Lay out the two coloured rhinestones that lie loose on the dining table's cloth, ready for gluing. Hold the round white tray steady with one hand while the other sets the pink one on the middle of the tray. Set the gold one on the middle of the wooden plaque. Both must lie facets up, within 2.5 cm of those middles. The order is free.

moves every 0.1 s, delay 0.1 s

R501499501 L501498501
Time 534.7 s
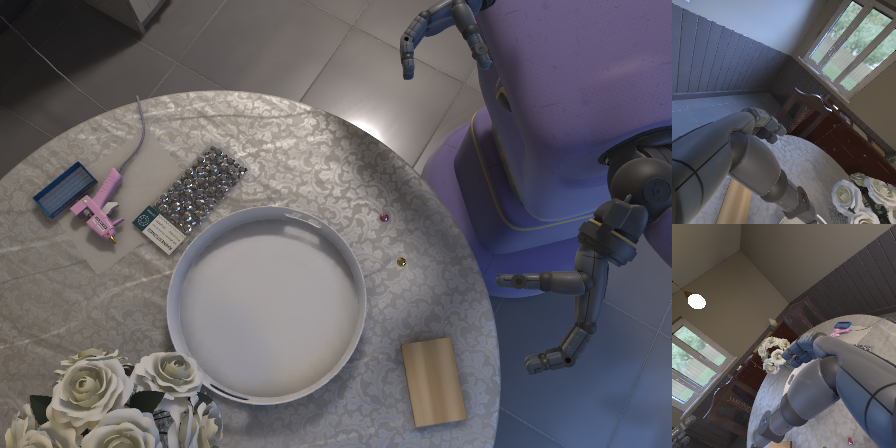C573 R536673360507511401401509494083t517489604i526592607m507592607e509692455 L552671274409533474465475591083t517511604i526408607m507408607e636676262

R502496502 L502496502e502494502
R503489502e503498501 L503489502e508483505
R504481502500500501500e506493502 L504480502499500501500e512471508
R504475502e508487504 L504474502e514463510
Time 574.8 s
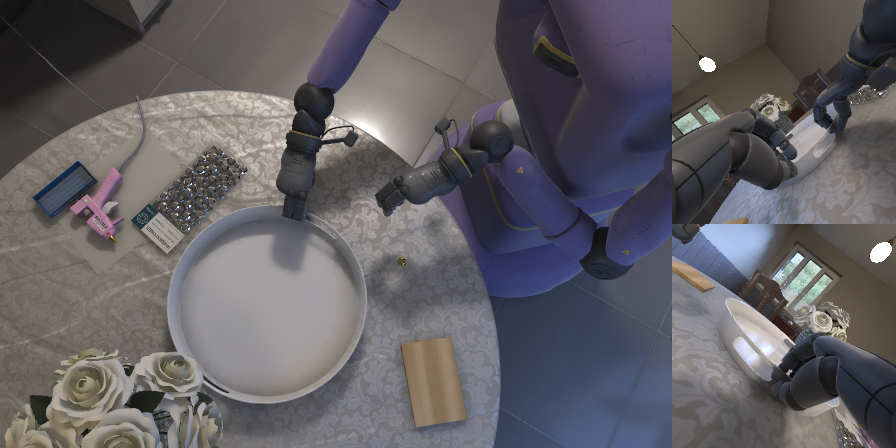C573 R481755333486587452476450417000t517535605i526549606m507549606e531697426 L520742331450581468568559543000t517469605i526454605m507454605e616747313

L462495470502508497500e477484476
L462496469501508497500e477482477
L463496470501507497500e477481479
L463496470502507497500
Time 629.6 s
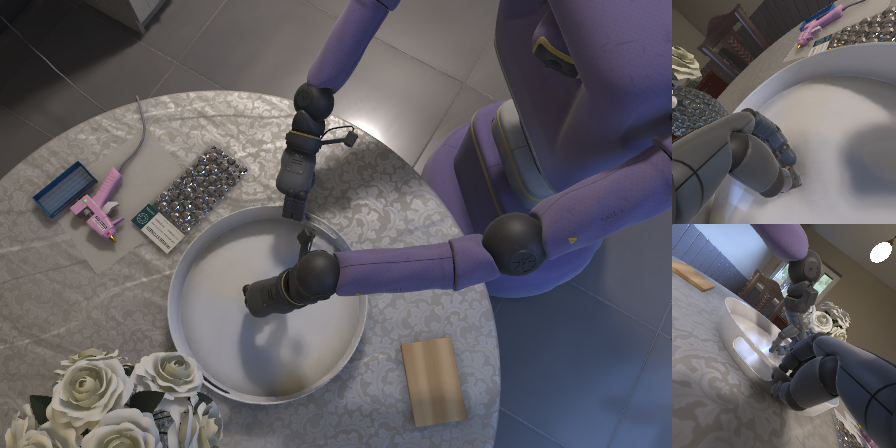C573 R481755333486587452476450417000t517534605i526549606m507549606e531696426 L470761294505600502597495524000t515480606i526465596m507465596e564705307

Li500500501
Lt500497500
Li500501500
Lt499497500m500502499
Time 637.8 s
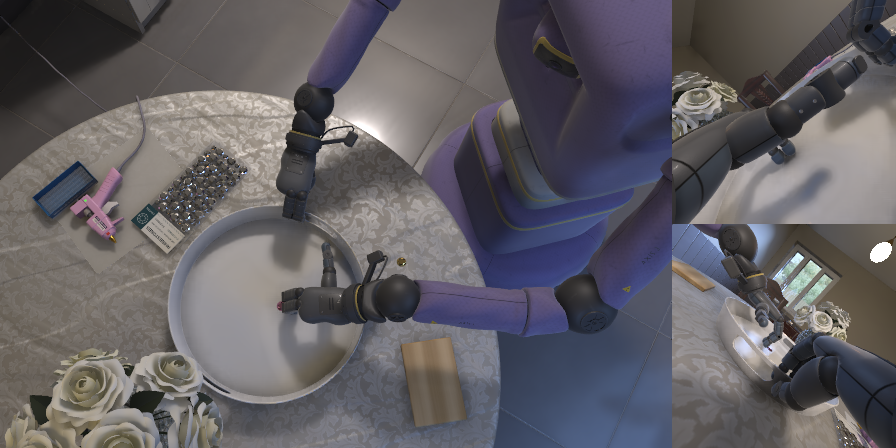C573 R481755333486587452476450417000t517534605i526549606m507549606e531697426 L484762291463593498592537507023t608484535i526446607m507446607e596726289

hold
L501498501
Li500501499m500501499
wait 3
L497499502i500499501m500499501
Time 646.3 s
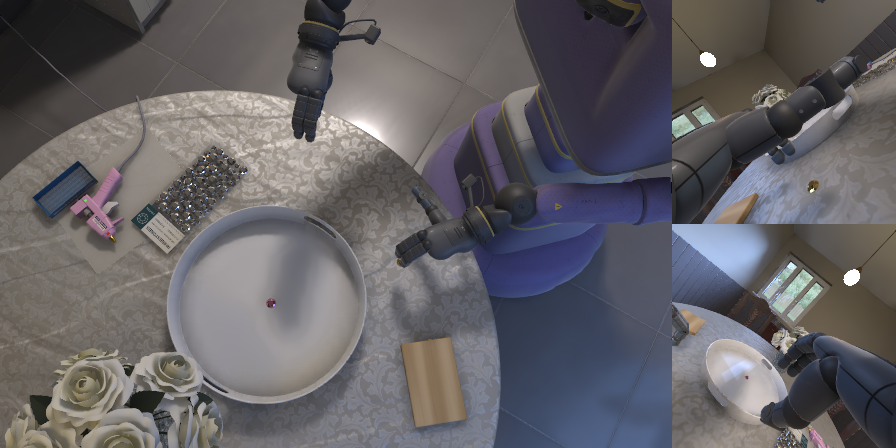C573 R488713358486587452476450417049t517508606i526573606m507573606e528654458 L531754313446579471569561537022t608484535i526447606m507447606e646723333

L497509498e492500492
hold
hold
L501499501
hold
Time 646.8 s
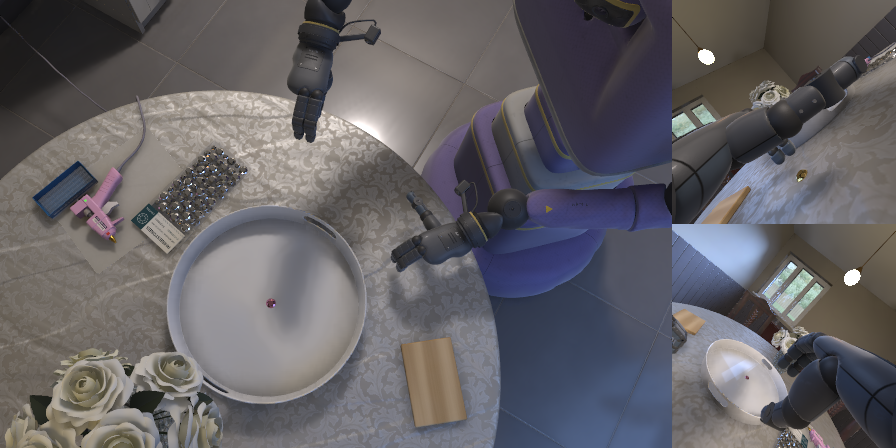C573 R488713358486587452477450417049t517508606i526573606m507573606e528654458 L530758312446579471569562538022t608484535i526447606m507447606e644723330

hold
hold
hold
L500499499
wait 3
L500499500
L499501500
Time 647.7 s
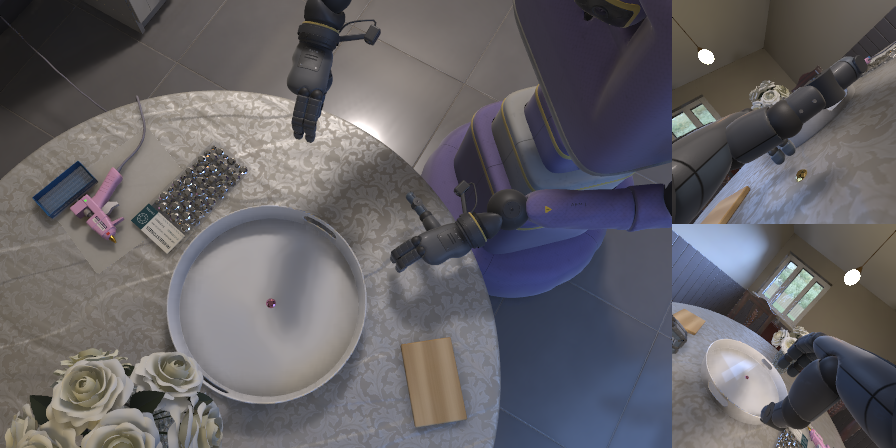C573 R488713358486587452476450417049t517508606i526573606m507573606e528654458 L530758312446579471569562538022t608484535i526447606m507447606e643723330

L498503499e495500494
L498504499e494500492
L498504499e494499494
L498504500e494499496
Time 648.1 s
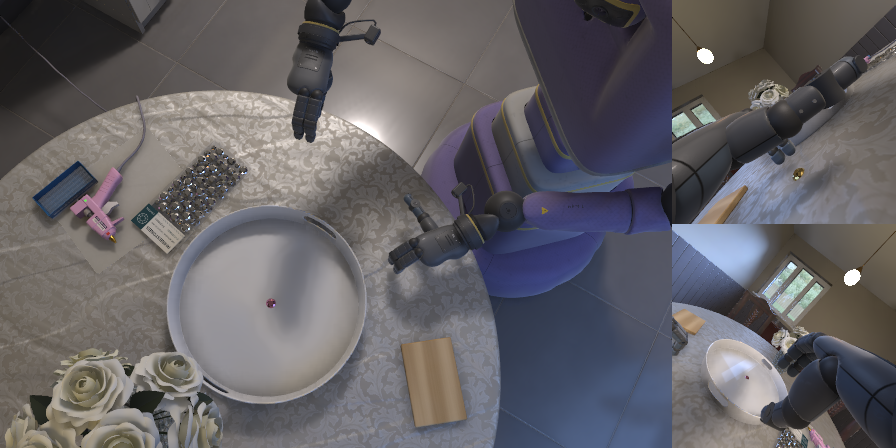C573 R488713357487587452477450417049t517508606i526573606m507573606e528654458 L529760311446579471569562538022t608484535i526447606m507447606e642723329

L498503500e494500495
L499503500e495500494
L500503500e496499493
L501503500e496499493
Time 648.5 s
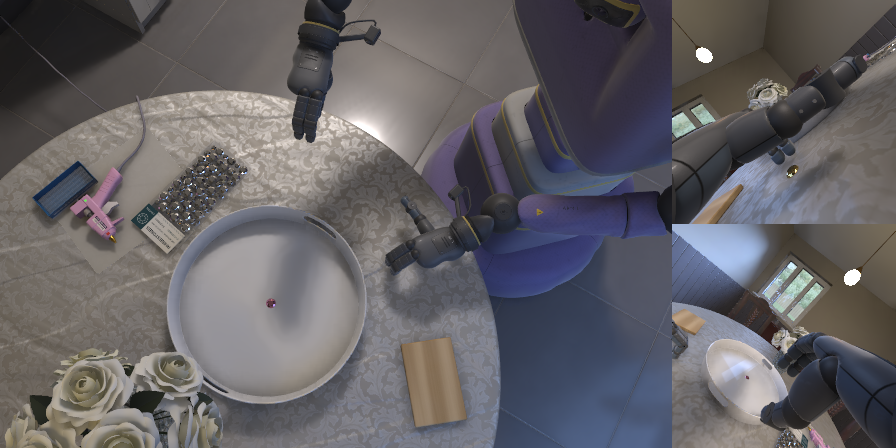C573 R488713357487587452477450417049t517508606i526573606m507573606e528654458 L528762311446579471569562538022t608484535i526447606m507447606e640723326

L501503500e497499494
L501504500
L501504500
L501504501
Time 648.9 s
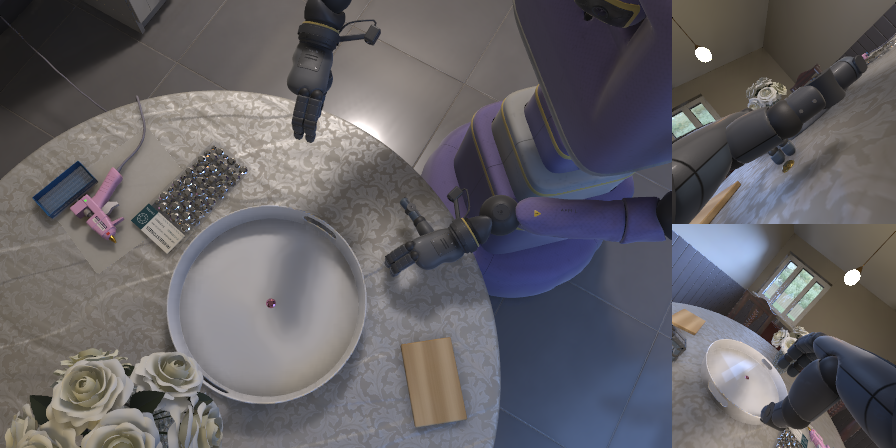C573 R488713357486587452477450417049t517508606i526573606m507573606e528654458 L528764311446579471569562538022t608484535i526447606m507447606e639722324

L501498500
Li500501501m500501501
hold
hold
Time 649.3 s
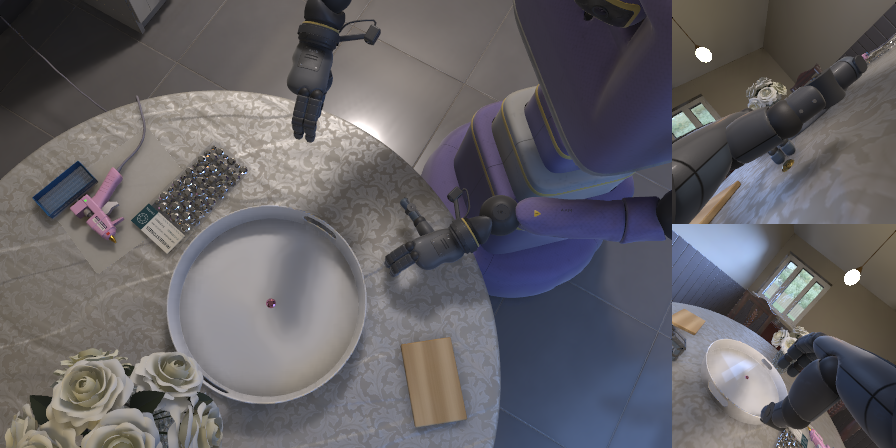C573 R488713358486587452476450417049t517508606i526573606m507573606e528654458 L528764311446579471569562538023t608484535i526446607m507446607e640722324

Li500500499m500500499
hold
L502500502i500500498m500500498
L504500503
L509500506
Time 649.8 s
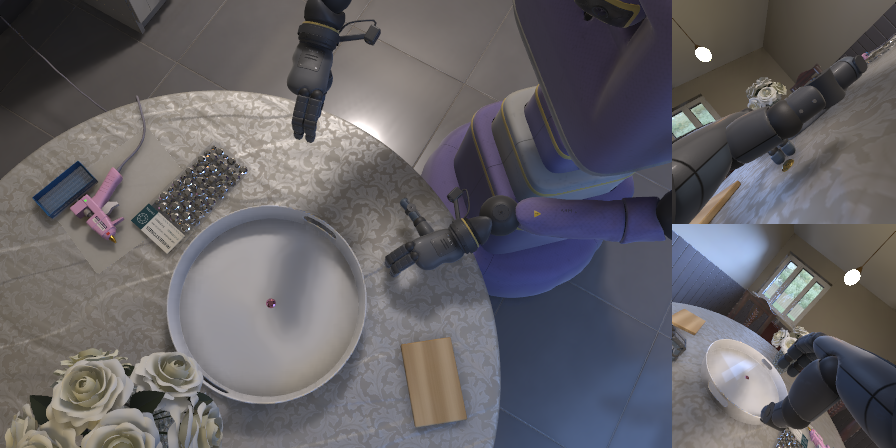C573 R488713357486587452477450417049t517508606i526573606m507573606e528654458 L528764311446579471569562538022t608484535i526447606m507447606e640722324

L515500508i500500501m500500501
L518500509i500501502m500501502
L519500509i500502502m500502502
L519500510
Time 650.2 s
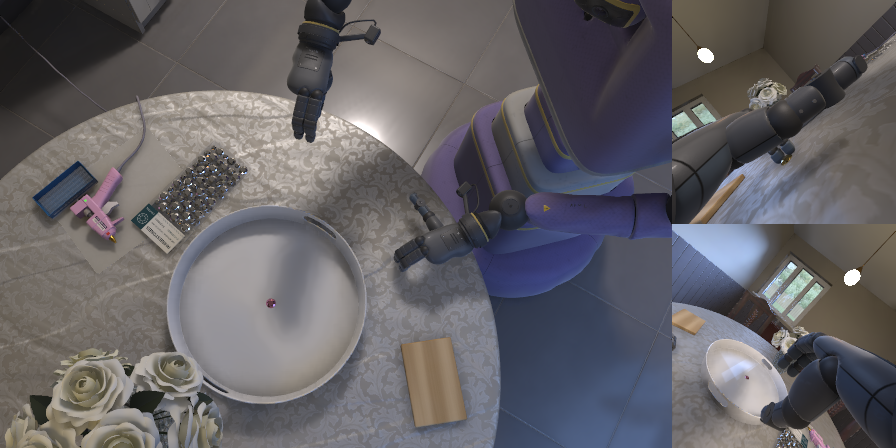C573 R488713358486587452477450417049t517508606i526573606m507573606e528654458 L533764314445579471569562538024t608484535i526445607m507445607e645722326

L519501510i500505500m500505500
L520501510i500506498m500506498
L520501510500500499500i500506496m500507496
L520502510i500504497m500504497
